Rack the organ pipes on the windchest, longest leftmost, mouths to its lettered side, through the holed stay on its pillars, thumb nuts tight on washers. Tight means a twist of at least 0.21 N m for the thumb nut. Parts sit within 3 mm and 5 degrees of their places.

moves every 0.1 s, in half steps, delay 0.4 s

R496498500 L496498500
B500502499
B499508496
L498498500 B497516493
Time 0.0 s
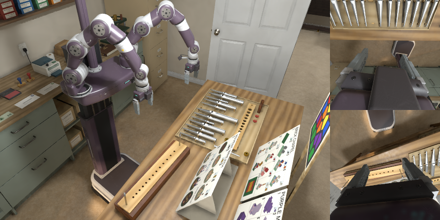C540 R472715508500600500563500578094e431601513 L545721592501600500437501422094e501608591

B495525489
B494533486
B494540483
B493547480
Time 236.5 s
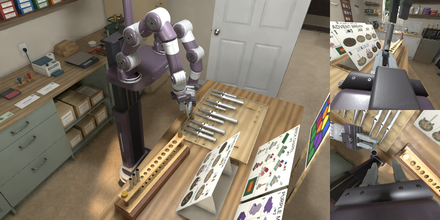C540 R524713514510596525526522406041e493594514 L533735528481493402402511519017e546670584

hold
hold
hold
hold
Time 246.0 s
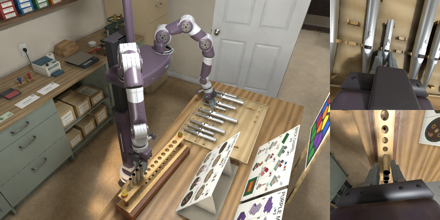C540 R472739425496600492590500457034e467623469 L592783599537591480452500412018e564662612

R539458577508520497500 L467430439477522488500
R548470592510524497509 L455436418469530485500
R553478598512526499500 L448440408464536481500
R555480598514528499500 L444440406462538481500
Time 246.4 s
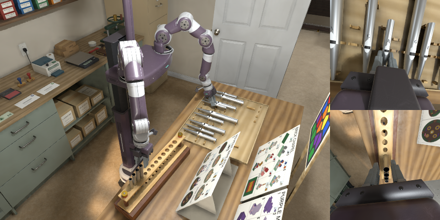C540 R475730430496600494588501452034e468616473 L590773595539588474448498415018e563653611

R555480600514528497500 L440440409462538479500
R553478598512526497500 L436442409460540479500
R553478598512526497500 L432442414460540479500
R553478600514528497500 L428444416458542480500
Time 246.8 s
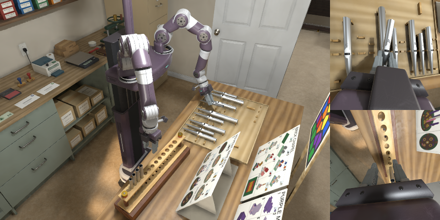C540 R486725449497600502577504437043e475607482 L580760577540575447429489431018e559648607

R555478600514528497500 L425448418458542478500
R555478600514528497500 L425450424458542478500
R555478600514528497500 L424456430458542480500
R555478598514526497500 L424460434458542480500
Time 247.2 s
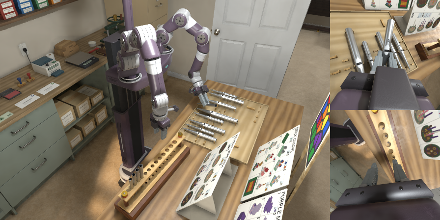C540 R497721469499600510564508423043e481601491 L566749558531552420411486457018e556650603

R555478598514526497500 L424466438460542477500
R555478598514528497500 L427472444460540477500
R555478598514528497500 L429480450462538479500
R555478598514528497500 L436486457466536481500
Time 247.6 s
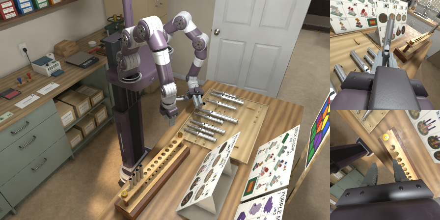C540 R509716489503598517548514413043e487597502 L551740543510523403401492488018e553658596

R552478592514526497500 L451490470475528486500
R547480584512524497500 L468494481483518491500
R536484563510518497500 L483498491490508495500
R522488542506512497500
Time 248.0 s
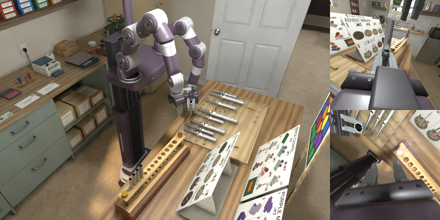C540 R521712509508597524530520407043e491594512 L537735532485498401401508515018e548668588

R510492521504506498500
R503496508
hold
hold
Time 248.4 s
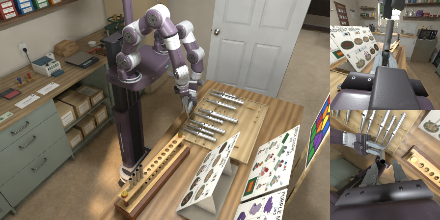C540 R528709522513595528518525405043e493592520 L533735529476490403403514522018e546672586

R498514504
R497528508502500498500
R497540512e529528489 L498498502
R501544514e533532491
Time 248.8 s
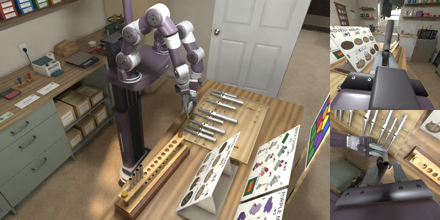C540 R529709523513595528517526405043e493592520 L533735529477490403403514522018e546672586

R505540514e532530495
R505530512
R501514508
R498504502
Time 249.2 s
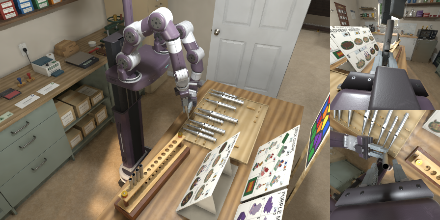C540 R529717525514595529517527405043e498597518 L533735529477490403403514522018e546672586

R498498500
R498498500500500498466
hold
hold
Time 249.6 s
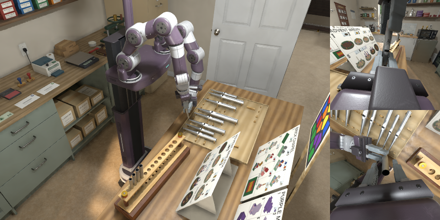C540 R530721526514595529518527405043e501600518 L533735529477490403403514522018e546672586

hold
L498498502500500500515
hold
hold
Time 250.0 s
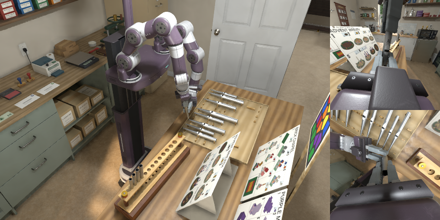C540 R530721526515594529518527405018e501601518 L533735529477490403403514522018e546672586

hold
L498498502
L499494512
L498490522
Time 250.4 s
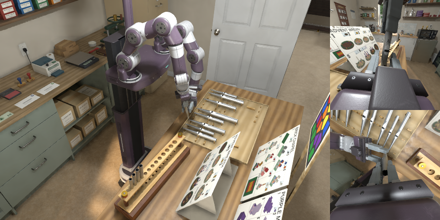C540 R530721526515595529518527405018e501601518 L533735529477490403403514522033e546672586

L497478536
L494464543
L491448531
L489442513
L488452501
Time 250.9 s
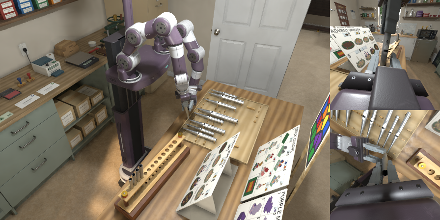C540 R530721526515594529518527405018e501601518 L533733533477491403403514522033e548670589

L490468497
L494482499
hold
hold
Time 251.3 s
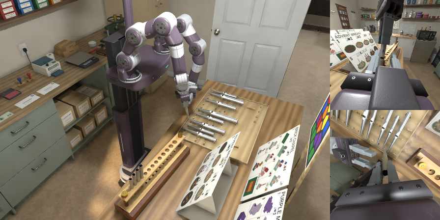C540 R530721526515595529518527405018e501601518 L531723537477491403403514522033e549660592

hold
R485494491498496500500 L506508497506496503496
R472488476496490500500 L514518495513488507500
R452480456494484501500 L526532494521478512500
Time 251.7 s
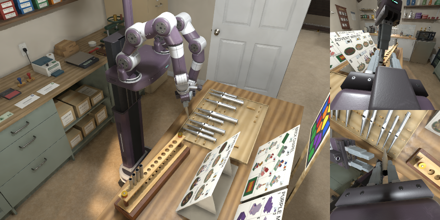C540 R530721526515595529518527405018e501601518 L531721537477491403403514522033e549658591

R437476441492480503500 L533544491529470516500
R427474426488474503500 L541552490536464519500
R427474418486470503500 L543558490538460521500
R430476412486470503500 L545560492538458521500
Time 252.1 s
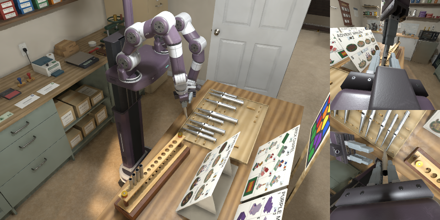C540 R527720523513595528522525406018e499599517 L533723536482495402402509517029e549658591

R432478410486470503500 L546558494540460521500
R436480407486468503500 L546558496540460521500
R438482405484468503500 L544558498540458521500
R441484403484468503500 L542558500540458521500
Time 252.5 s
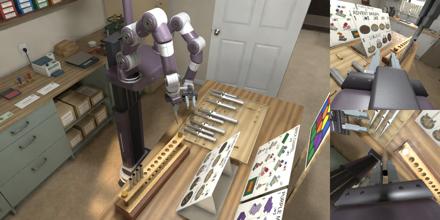C540 R511713505508597523542517411018e487593509 L543736534510522403401492488029e545656585

R445486400484468503500 L542558500540458521500
R449490400486468505500 L542558502540460521500
R453492398486470503500 L542556502540460521500
R455494396486470503500 L540554503540458521500
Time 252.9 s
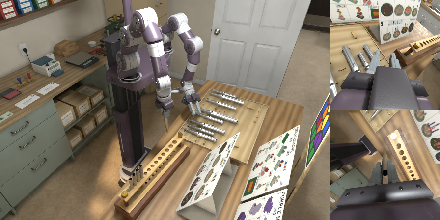C540 R498710485503599515561510421018e478591503 L553749532530550419410485458029e540652575

R455496396486472503500 L537554505540458523500
R455498396486472503500 L535550505538462521500
R457500395486474501500 L530544503536466519500
R463502401488476501500 L520532502527474514500
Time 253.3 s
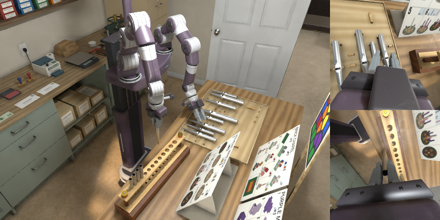C540 R490709466500600508575505434018e474592497 L561760532539571442426487434029e537650570

R468502410490480503500 L510520501517482511500
R474502434492486503500
R482500457492490501500
R490498481
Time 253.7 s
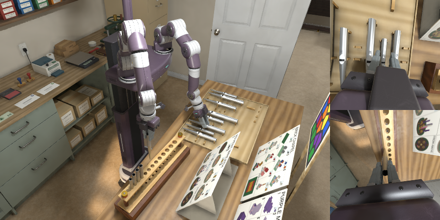C540 R481709444498600499586501449018e469597488 L568770532539588472447497415029e536652563

L500498504
hold
hold
hold
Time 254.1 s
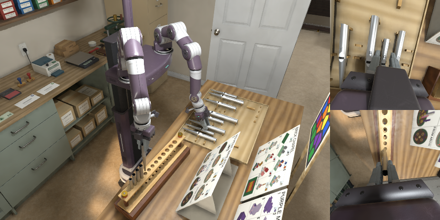C540 R476710431497600494591500457018e466602482 L569772532537590479451500413029e537653560

hold
R500496504
hold
hold
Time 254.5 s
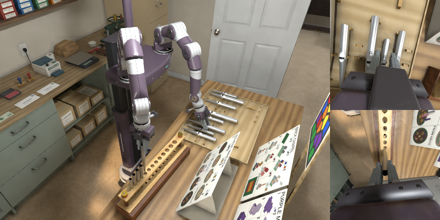C540 R476710431497600494591500458018e466602482 L569772532537590479451500413029e537653560

hold
hold
R500514504 L496514502
R500534504 L494530501
